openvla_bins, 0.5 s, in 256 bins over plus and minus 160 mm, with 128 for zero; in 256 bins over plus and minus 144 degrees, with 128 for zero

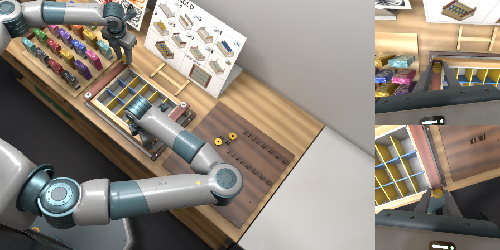R -149 60 1357, 0 41 91, 39 84 -37, 38. L -258 -272 1504, -1 41 91, 87 45 -20, 38. Camera 1379, 0 -41 -91

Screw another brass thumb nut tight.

128 128 128 128 106 79 76 128 128 128 128 106 79 76
